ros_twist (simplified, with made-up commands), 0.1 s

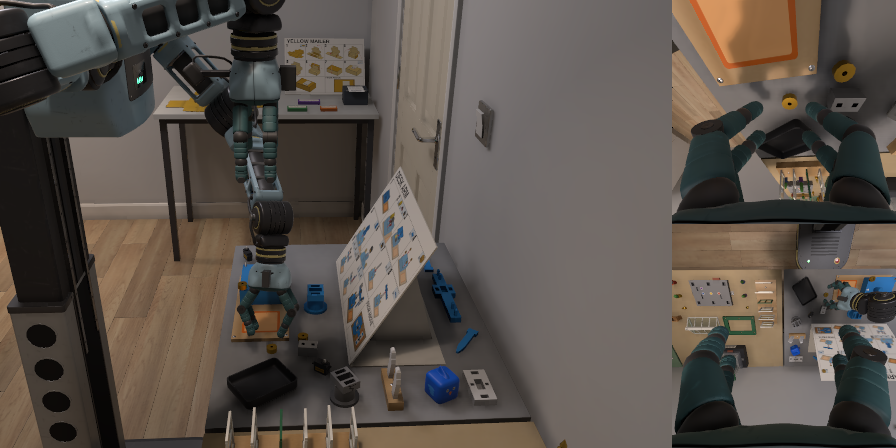R 343 -337 1292, 0 0 -100, 0 100 0, 112, tips 19 -66 131, 19 66 131, -19 66 131, -19 -66 131. L 338 -123 857, -6 -31 -95, 99 -16 -1, 43, tips 19 30 131, 19 -30 131, -19 -30 131, -19 30 131. Base. Camera 388 -1146 1572, 7 90 -43, 100 -7 2

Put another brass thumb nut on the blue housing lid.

right_twist: {linear: {x: -0.003, y: -0.001, z: 0.000}, angular: {x: 0.00, y: 0.00, z: 0.00}}
right_gripper: {position: 0.112}
right_thumb: {thumb_x: 0.000, thumb_y: 0.000, thumb_z: 0.000}
right_index: {index_x: 0.000, index_y: 0.000, index_z: 0.000}
right_middle: {middle_x: 0.000, middle_y: 0.000, middle_z: 0.000}
right_ring: {ring_x: 0.000, ring_y: 0.000, ring_z: 0.000}
left_twist: {linear: {x: 0.006, y: -0.011, z: -0.005}, angular: {x: 0.00, y: -0.02, z: 0.15}}
left_gripper: {position: 0.044}
left_thumb: {thumb_x: 0.000, thumb_y: 0.000, thumb_z: 0.000}
left_index: {index_x: 0.000, index_y: 0.000, index_z: 0.000}
left_middle: {middle_x: 0.000, middle_y: 0.000, middle_z: 0.000}
left_ring: {ring_x: 0.000, ring_y: 0.000, ring_z: 0.000}
cmd_vel: {linear: {x: 0.000, y: 0.000}, angular: {z: 0.00}}
